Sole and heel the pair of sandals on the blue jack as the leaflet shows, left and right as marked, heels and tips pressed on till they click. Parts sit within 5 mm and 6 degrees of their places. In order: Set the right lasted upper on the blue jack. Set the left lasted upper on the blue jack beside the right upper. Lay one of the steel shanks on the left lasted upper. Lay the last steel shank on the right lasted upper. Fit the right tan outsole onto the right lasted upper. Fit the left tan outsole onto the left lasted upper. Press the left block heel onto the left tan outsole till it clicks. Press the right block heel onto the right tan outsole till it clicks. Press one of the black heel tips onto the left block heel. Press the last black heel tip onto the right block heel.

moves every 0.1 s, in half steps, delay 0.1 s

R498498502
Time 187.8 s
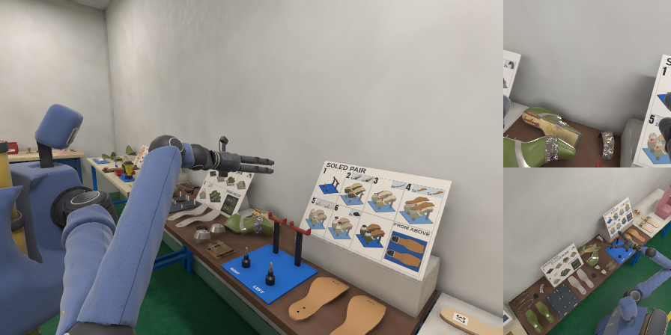C511 R498547480559524577580488442152t500408677i515590678m485590678e440595333

R498496502
R498490500e494500497
R498482500e491492495
R496474502e494482497
R496468502e494476497
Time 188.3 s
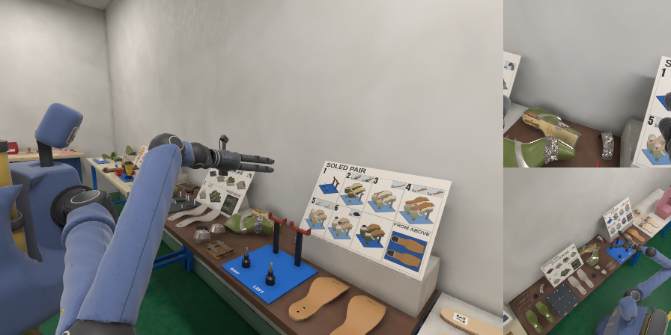C511 R498545480559524577580488442152t500408677i515590678m485590678e440594333

R498462502e494470497
R498456502e494466497
R498450502e496460498
R498444502e498456498
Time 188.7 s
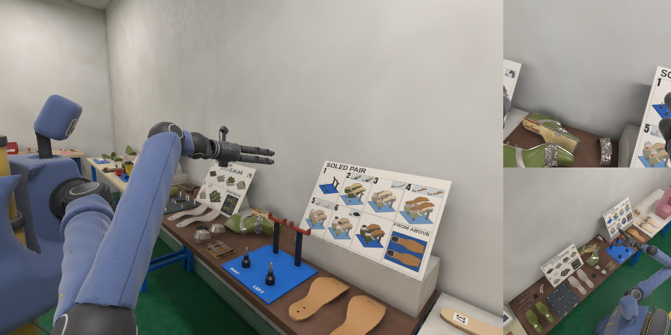C511 R498537480559524577580488442152t500408677i515590678m485590678e440586334

R498448502e496458498
R498452502e494462497
R498452502e494462497
R496454502e494464497
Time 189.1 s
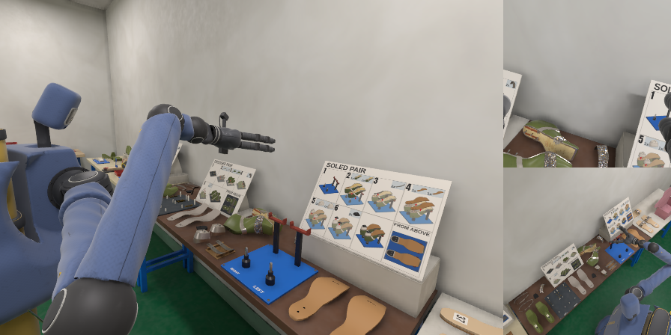C511 R498526480559524577580488442152t500408677i515590678m485590678e440575334

R496456502e494464497
R498458502e494468497
R498456502e494466497
R498454502e494462497
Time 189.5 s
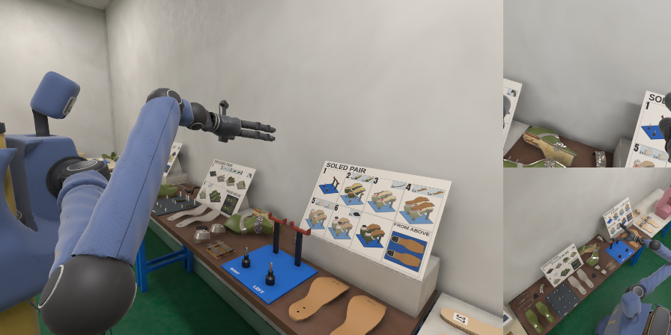C511 R498517480559524577580488442152t500408677i515590678m485590678e441566334

R496456502e494466497
R496458502e491468495
R498456502e491464495
R498454500e494464497
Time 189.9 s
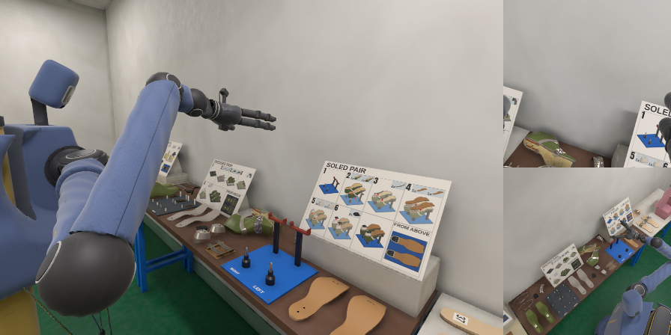C511 R498507480559524577580488442152t500408677i515590678m485590678e440556334

R498458502e494468497
R496458502e494468497
R496458502e491466495
R498458502e491468495
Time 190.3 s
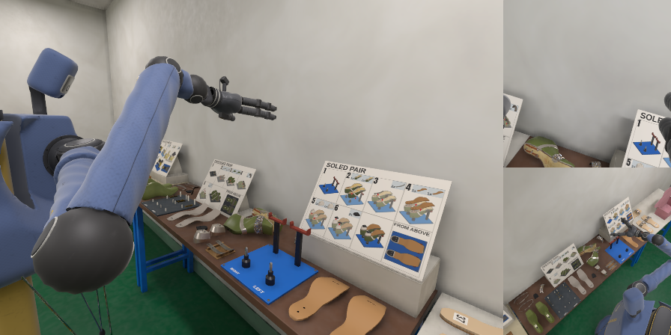C511 R498498480559524577580488442152t500408677i515590678m485590678e441547334

R498456502e494466497
R498454502e494464497
R496452502e494462497
R496452502e494462497
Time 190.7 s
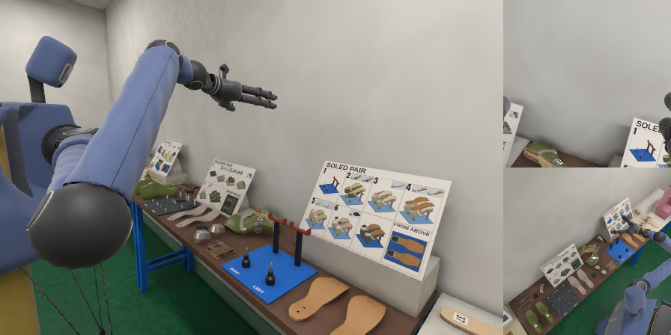C511 R498489480559524577580488442152t500408677i515590678m485590678e440538334

R496454502e494462497
R498458502e491468495
R498460502e492470497
R498454502e494466497
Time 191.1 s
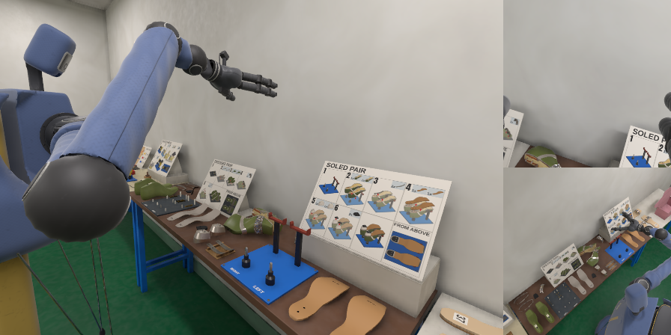C511 R498480480559524577580488442152t500408677i515590678m485590678e440528334

R496452502e491462495
R496452502e491460495
R496456502e494466497
R498460502e491470495
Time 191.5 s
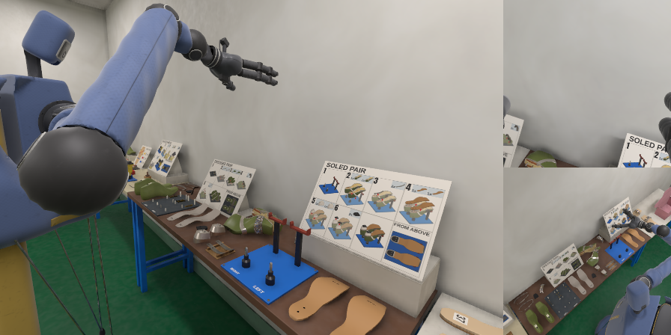C511 R498470480559524577580488442152t500408677i515590678m485590678e440518334

R498464502e489474493
R498470500e487476493
R496478502e489484495
R496486502e494498497
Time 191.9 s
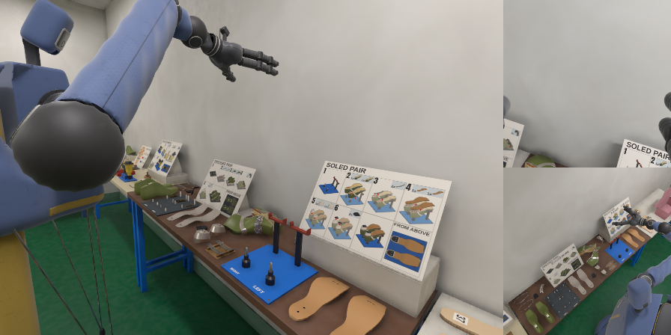C511 R498463480559524577580488442152t500408677i515590678m485590678e440511333

R498492502e494504497
hold
hold
hold
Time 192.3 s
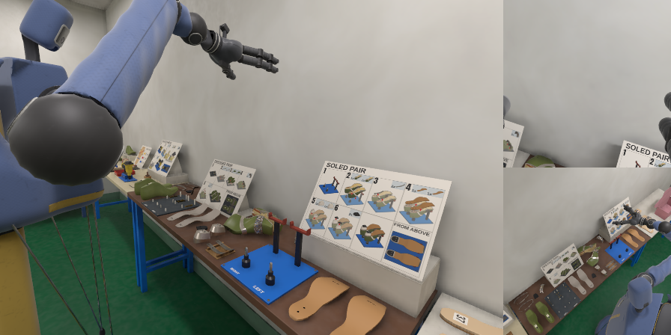C511 R498461480559524577580488442152t500408677i515590678m485590678e440509333

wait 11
R499500506500500502500
R502508514501500506500
R504514522503500510500e509506507
R505520528506500513500e516506514
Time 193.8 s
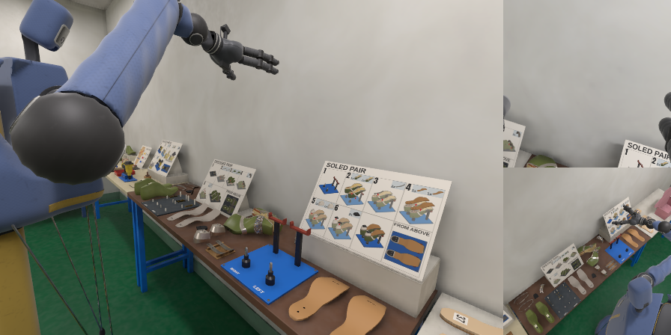C511 R499463482559526577581491441152t500408677i515590678m485590678e441509335

R508528535506502517500e522504518
R509536543504502522500e526502517
R510540549507502525500e531500525
R508548553507502529500e533504526
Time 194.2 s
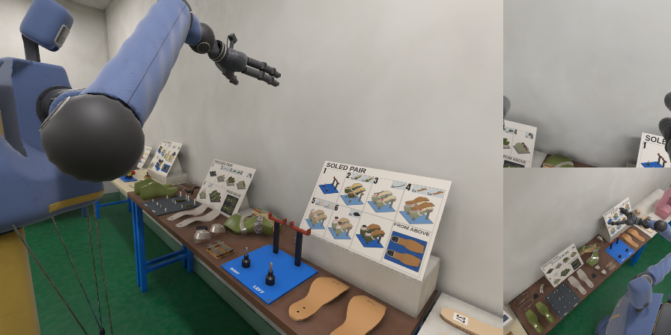C511 R501470490555531577580506440152t500408677i515590678m485590678e449509340

R507554560506504532500e537500528
R505560564506506534500e542498535
R504568568504508536500e545496537
R500574570504508538500e543494539
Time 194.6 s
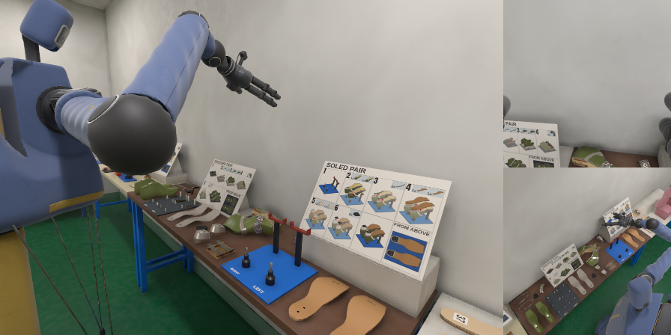C511 R503484503549540577573529439152t500408677i515590678m485590678e459507349

R496578573503510540500e547496543
R492582571501512540500e550496549
R490584572500514538500e549490555
R484588570498514538500e547488557
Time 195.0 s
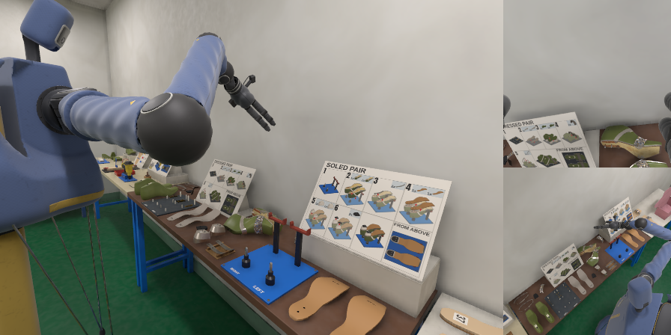C511 R503501517543550575559548435152t500408677i515590678m485590678e468506358

R479592567496516539500e547490557
R477594561496518537500e541488560
R474596555494520535500e539486560
R471592550492522533500e540482564
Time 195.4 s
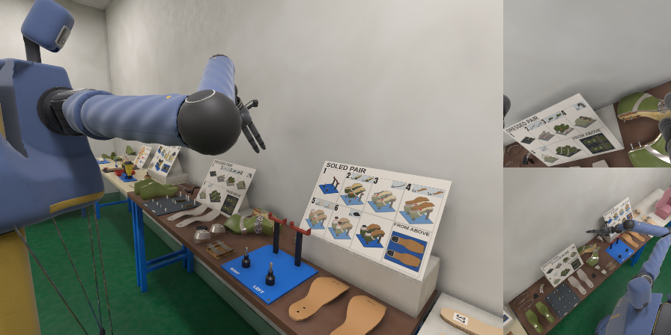C511 R500522532535563569534561428152t500408677i515590678m485590678e480503372

R471592544491524531500e538480564
R472592537491524529500e535482560
R471588531489524525500
R472584523488524521500
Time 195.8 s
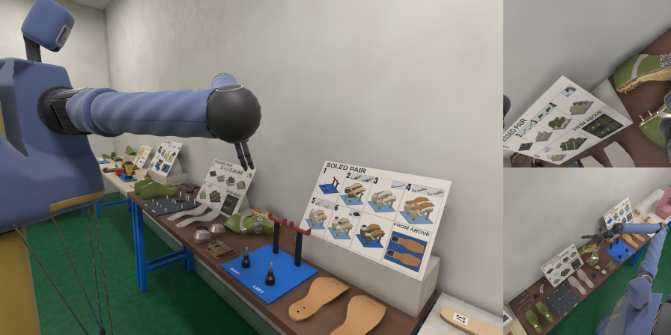C511 R494544541530575560505561421152t500408677i515590678m485590678e489498387

R474580517490524519500
R477576511490524517500
R479568506489524513500
R480562502489524511500
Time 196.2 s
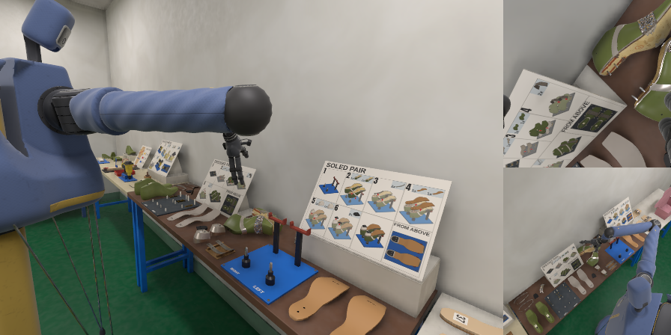C511 R489564545527583548480554418152t500408677i515590678m485590678e495496402

R482558498491522509500
R486550498493520507500
R489542493493518505500
R491536493492516503500
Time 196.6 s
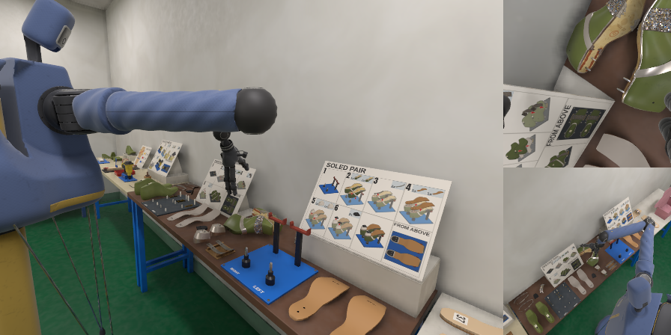C511 R486577545528588538463546420152t500408677i515590678m485590678e499496413

R493530493494514501500
R491524495496510500500e503464522
R493516495496508500500e500420518
R495514494496508500500e500432516
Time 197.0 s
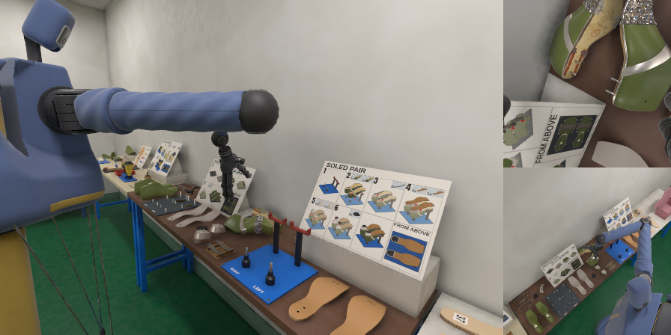C511 R485585544530590531454543422152t500408677i515590678m485590678e501495420

R497512492
hold
hold
hold
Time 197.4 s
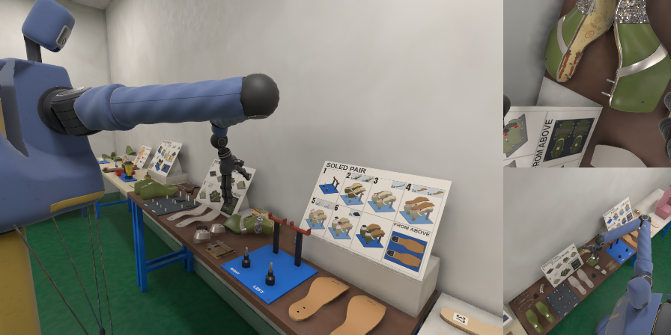C511 R484587543531591529451541423152t500408677i515590678m485590678e501486423

hold
hold
hold
R494494499
R494494499
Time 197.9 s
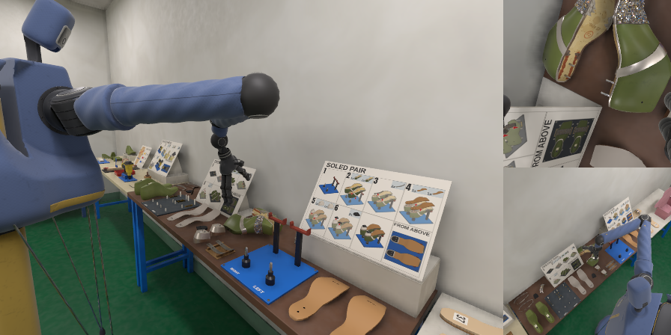C511 R484587543531591529451541423152t500408677i515590678m485590678e501485424

hold
R496496500
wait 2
R496496500
R494496503 B500500499
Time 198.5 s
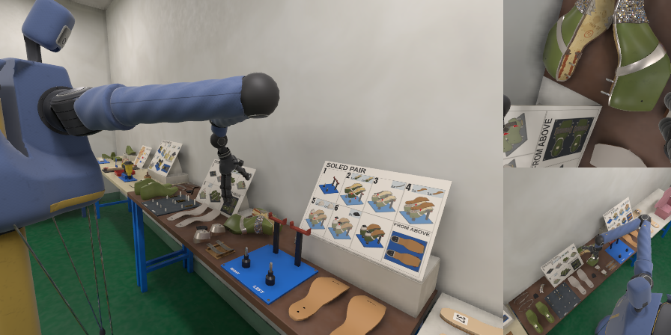C511 R484587543531591529451541423152t500408677i515590678m485590678e501485424

R495496507 B500500497
R493496511500498500500 B499499496
R490496515 B499499495
R490498517500498500500 B499499494
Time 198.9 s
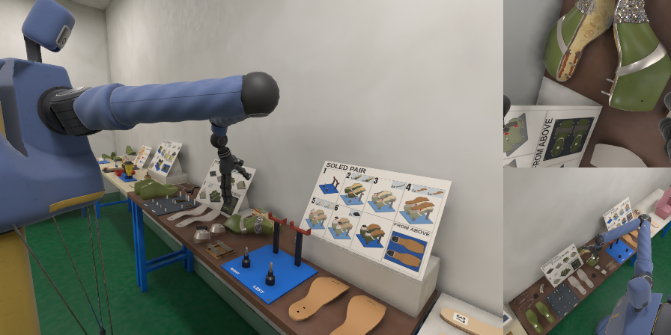C511 R484587543531591528451541423152t500408677i515590678m485590678e501485424

R488498521500496500500 B498499492
R485496526500496500500 B498499491
R483496528500496500500 B498499490
R484496532500496500500 B498498489
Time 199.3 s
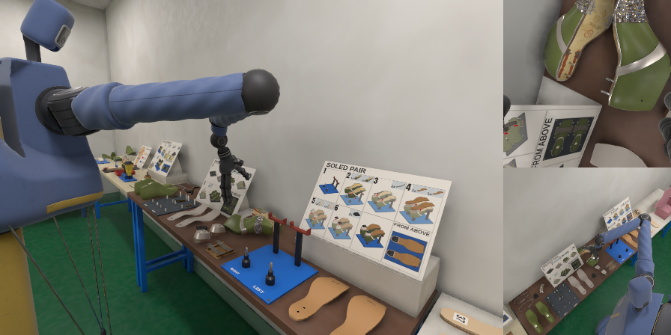C511 R484587543531591528451541423152t500408677i515590678m485590678e501483425

R484496536500496500500e504486534 B498498487
R482496540500494500500 B497498486
R479496543502494500500 B497498485
R477496545502494500500 B497498484
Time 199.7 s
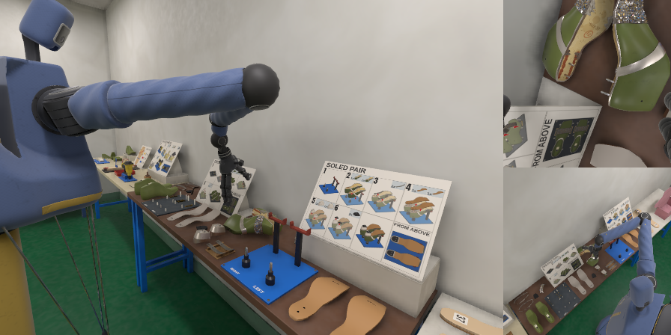C511 R484587543531591528451541423152t500408677i515590678m485590678e501479425

R477496549500492500500 B497497483
R476496551500492500500 B497497483
R474496553500492500500 B496497482
R472496558500492500500e503488558 B496497480
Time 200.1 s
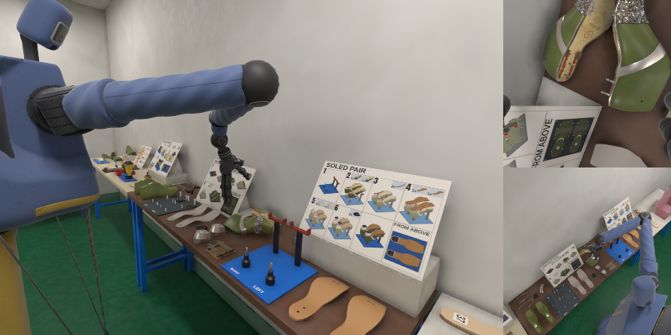C511 R484587543531591528451540423152t500408677i515590678m485590678e501477425

R472496558502492500500e501486558 B496497479
R471496560502492500500 B496497479
R471496562500492500500 B496497479
R471496564500490500500 B496497478
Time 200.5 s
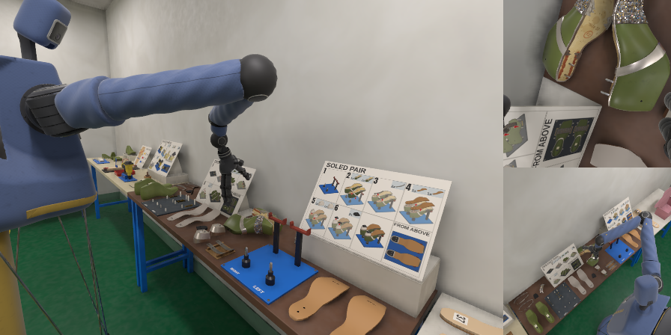C511 R484587543531591528451541423152t500408677i515590678m485590678e499474426

R469498566500490500500 B495497477
R469496566502490500500e499494563 B495497477
R467494566502490500500 B496496477
R468494568500490500500 B496496476
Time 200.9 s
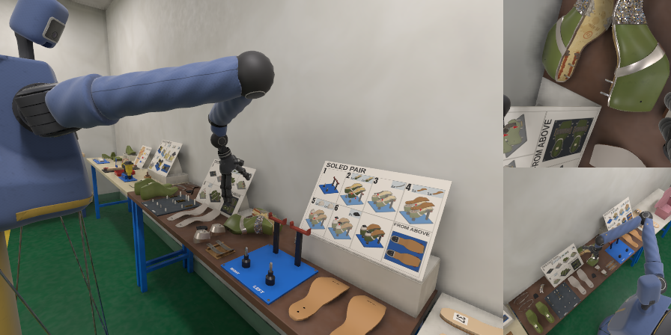C511 R484587543531591528451541423152t500408677i515590678m485590678e497472425

R470498570500492500500 B495497476
R468498570502490500500 B495497475
R466496570502490498500e497498563 B495496475
R466494570500490498500e496494569 B495496476
